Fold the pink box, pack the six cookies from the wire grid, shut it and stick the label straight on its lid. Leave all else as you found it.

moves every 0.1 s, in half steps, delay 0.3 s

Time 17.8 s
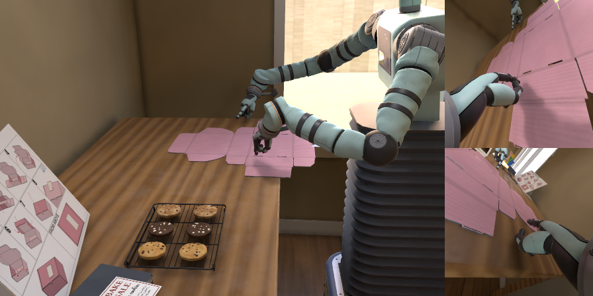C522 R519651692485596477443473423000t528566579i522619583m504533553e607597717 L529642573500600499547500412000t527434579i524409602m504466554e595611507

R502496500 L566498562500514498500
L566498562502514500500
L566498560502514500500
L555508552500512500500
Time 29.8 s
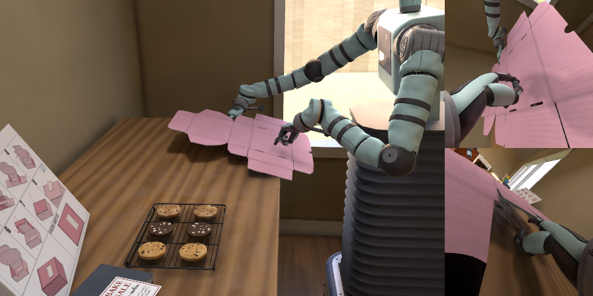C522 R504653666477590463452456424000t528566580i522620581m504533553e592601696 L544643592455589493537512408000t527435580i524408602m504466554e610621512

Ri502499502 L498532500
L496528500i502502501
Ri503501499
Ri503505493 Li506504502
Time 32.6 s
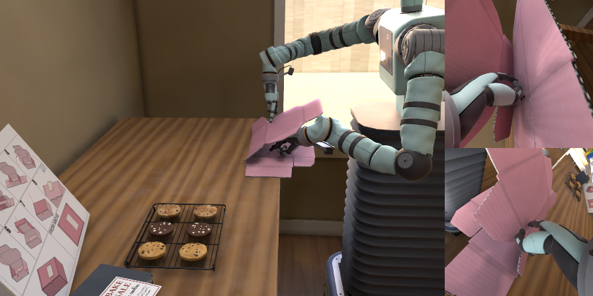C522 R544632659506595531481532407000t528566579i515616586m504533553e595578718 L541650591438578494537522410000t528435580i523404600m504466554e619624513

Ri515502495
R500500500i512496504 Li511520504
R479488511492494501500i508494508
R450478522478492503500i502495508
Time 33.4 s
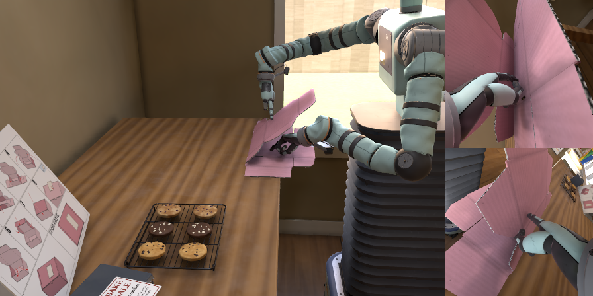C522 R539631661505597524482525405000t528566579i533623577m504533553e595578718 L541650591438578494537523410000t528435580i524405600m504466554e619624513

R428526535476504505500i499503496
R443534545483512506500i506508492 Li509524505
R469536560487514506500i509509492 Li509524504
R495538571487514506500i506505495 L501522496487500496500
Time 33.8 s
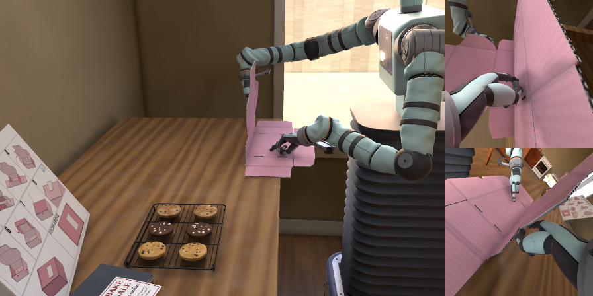C522 R522631666501600502487502401000t528566579i514611591m504533553e590582711 L541650591438578494537523410000t528435580i524405601m504466554e619624513

R512538577487516506500 Li509525504
R519534572488514503500 Li508526504
R514522547492510503500i501501499
hold
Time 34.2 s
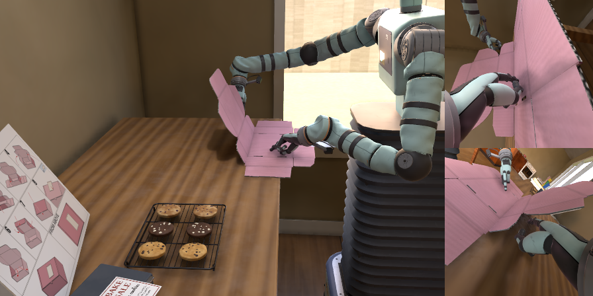C522 R514638676499600490479490403000t528566579i520619583m504533553e589587707 L541650591438578494537523410000t528435580i525405601m504466554e619624513

Li508526504
hold
Li507527505
hold
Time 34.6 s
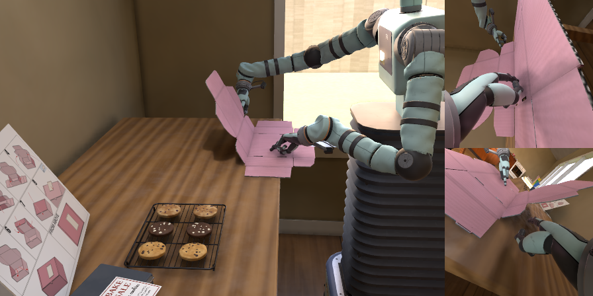C522 R517644689495598483471482406000t528566579i522620581m504533553e593590709 L541650591437578494538523410000t528435580i524406601m504466554e619624513

hold
R498498498 Li507528504
hold
R498498498
hold
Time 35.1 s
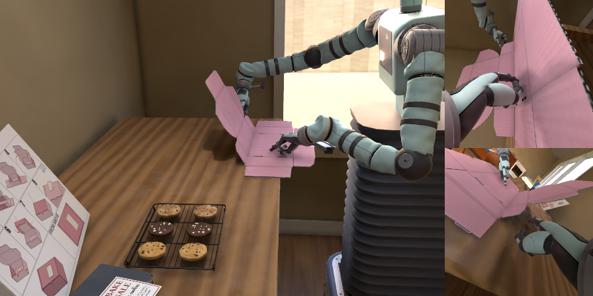C522 R517644688495598483471482406000t528566579i523621581m504533553e593590710 L541650591437578494538523410000t528435580i524406602m504466554e619624513

L501522494i507528504
Ri502475519
Li506529504
Ri501479515
Ri500491505
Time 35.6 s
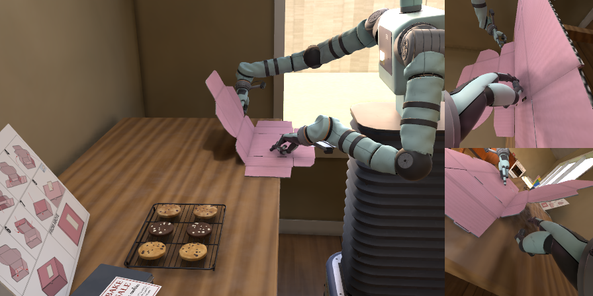C522 R517644688495598483471482406000t528566579i523621581m504533553e593589709 L541649591437578494538523410000t528435580i524407602m504466554e619624513

Ri500494503
Ri500496502
hold
Li506530504
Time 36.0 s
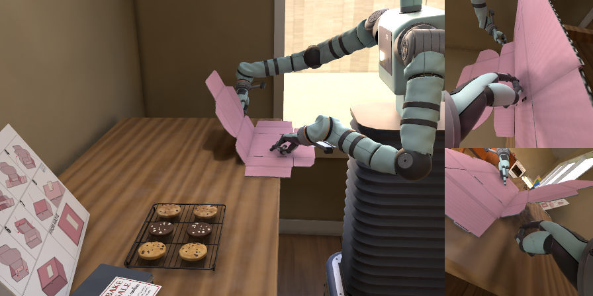C522 R517644688495598483471482406000t528566579i524596600m504533553e593589709 L541649591437578494538523410000t528435580i524407602m504466554e619624513

hold
R518496496502500500500 L497514492486506486500i506530503
R553492489506500497500 L489496493482518470500
R580488482508500497500 L485480492478526456500
R591486472508500497500e583494566 L485474490478530452500
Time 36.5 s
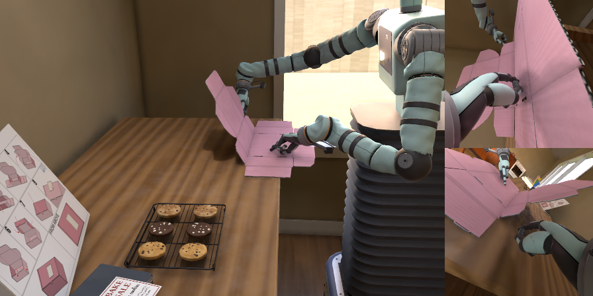C522 R517644688495598483471482406000t528566579i524592602m504533553e593589709 L541649591437578494538523410000t528435580i524407602m504466554e619624514

R577488456508500497500 L479472478480528452500i500519501
R548492432507502495500 L467466460484524456500i499501501
R519494413505502495500 L456466437489518461500i496484499e433422478
R502496405506500497500 L447474412494512467500i495481498e461436477
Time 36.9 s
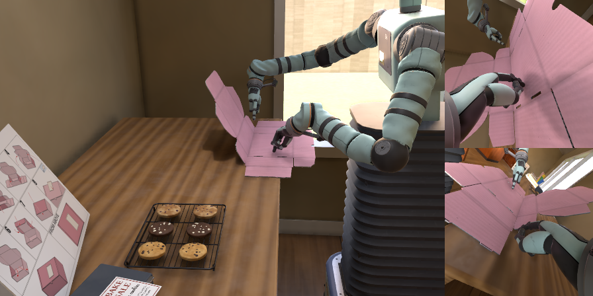C522 R531643685496599489470488405000t528566579i524592602m504533553e608590722 L539645591458591495526506404000t528435580i531429605m504466554e599613508

R496498404508500497500 L439482397495510472500i496484498
R494496404508500497500 L436484393495508474500i497489498
R494498406508500497500 L428490406499506478500i497493498
R494498406506502497500 L409498437506504485500
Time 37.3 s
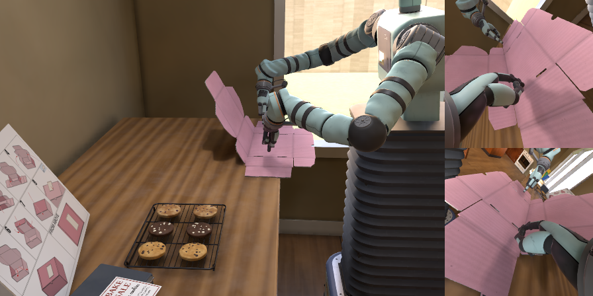C522 R537642671498600494469494405000t528566579i524592602m504533553e608590722 L532640580481598491513493401000t528436580i529424605m504466554e584597502

R495500408506502499500 L404508476513502492500i499498499
R493504414508500499500 L415518515520500500500
R496512432506500499500 L449524543521498503500
R500520464 L503522556519496504500
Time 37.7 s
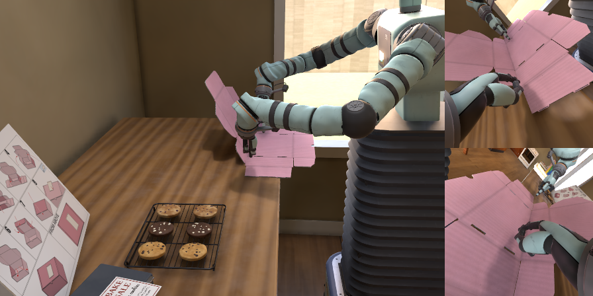C522 R535642647501600501468501405000t528566579i524592602m504533553e598591713 L513638558499600492505492400000t528435580i524409602m504466554e576589505

R504526487 L544516547512496502500
R506528497 L563506522
R504524501500500500500 L567500508502498502500
R502524502 L561496505
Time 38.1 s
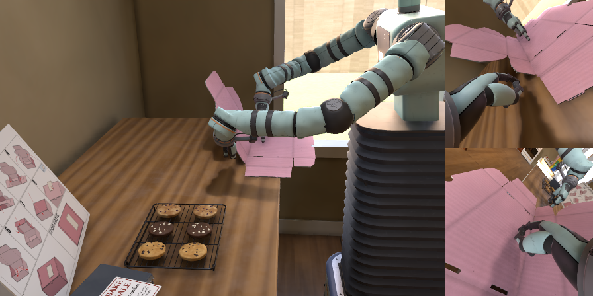C522 R533645633502600506468506405000t528566579i524592602m504533553e591593703 L502643565500600508506508401000t528435580i524408602m504466554e570593517

L552494512502498500500
L543490523502496498500
Ri500497501 L534488534504496498500
L525490541506492499500
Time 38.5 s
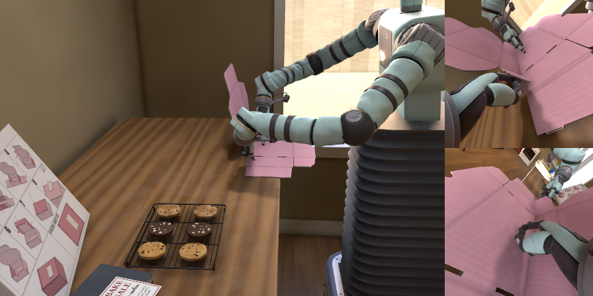C522 R534648633501600502468503405000t528566579i524594601m504533553e592595703 L515643568498599510508510401000t528435580i524408602m504466554e580597508

L514494547506490501500
L504500548506490501500
Ri500497502 L498506549508490501500i501498500
L492512547508490501500
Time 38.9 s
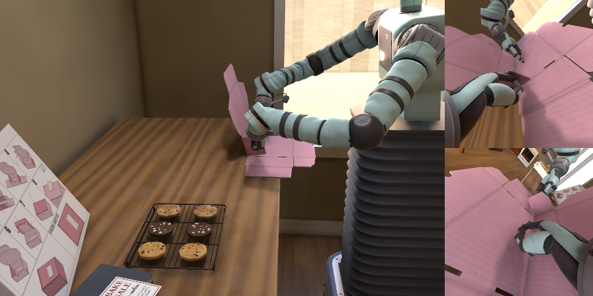C522 R534648633501600500468501405000t528566579i525593601m504533553e592596703 L524641576498599512513512402000t528435580i524409602m504466554e584599505

L485516544506490501500
Ri500496502 L481520541506490501500
Ri500497501 L492514519504492501500
L520498479
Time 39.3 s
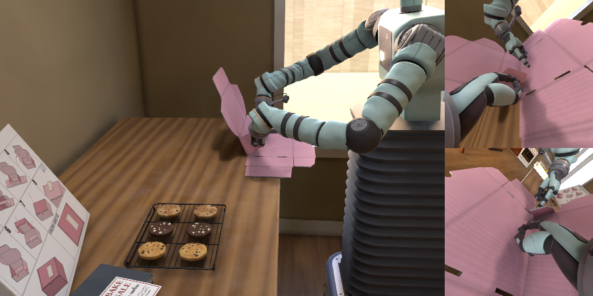C522 R534648632501600500468501405000t528566579i524593602m504533553e592596703 L524643586496598517520517404000t528435580i525408602m504466554e583603510

L539486443
Ri499496501 L545484424i499500499
Ri499495502 L554486431506502501500i499499499
L571486457514502502500i499500500
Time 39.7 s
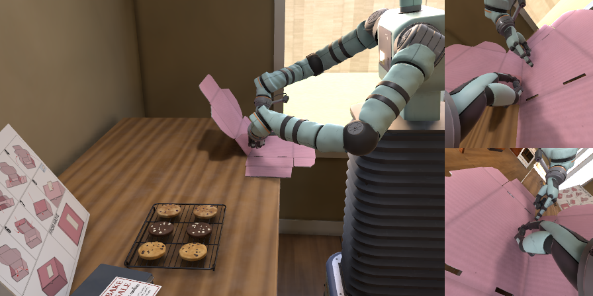C522 R534648633501600500468500405000t528566579i525594602m504533553e592596703 L524645590495598519525520405000t528435580i525407602m504466554e584605511

Ri499496502 L585490483519502506500
L589500505523504507500e590528477
L591510519527504507500i500501500e594540494
Ri499495502 L590518527527504507500e596542506
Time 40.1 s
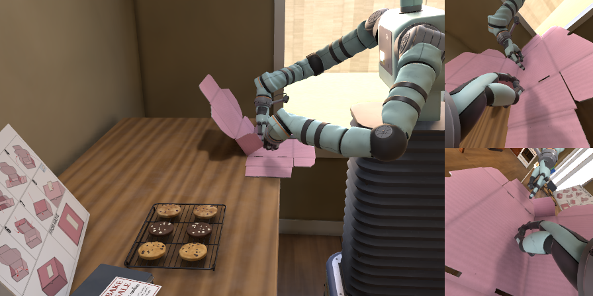C522 R534648632501600500468501405000t528566579i524593602m504533553e592596703 L536642577493597524525525406000t528435580i524406601m504466554e598604497

L587524532525504507500
L587528534525502507500
L587528534525502507500
L587526536525504509500
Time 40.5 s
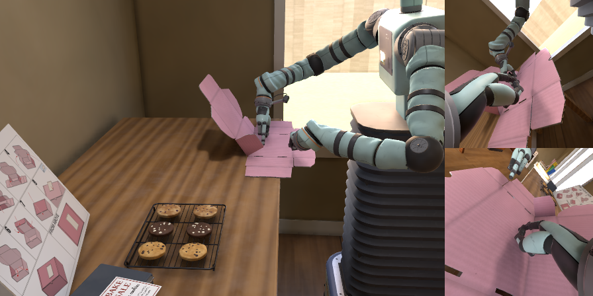C522 R534648632501600500468501405000t528566579i524593602m504533553e592596703 L556644581488590542520544412000t528435580i524408602m504466554e618611495

L568520528521502507500
L532510514
R502520500 L506502503
hold
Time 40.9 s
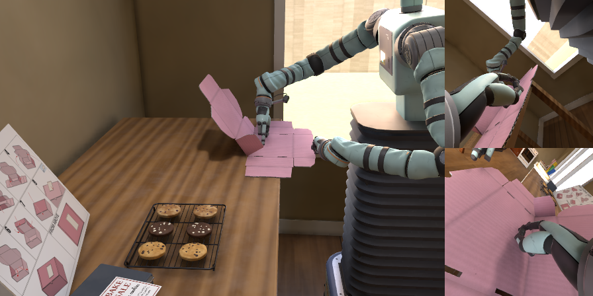C522 R534648632501600500468501405000t528566579i524593602m504533553e592596703 L575650590483580558516560422000t528435580i524408602m504466554e639618501

Ri500495501
hold
Ri500494501
Ri500494502 L498500496
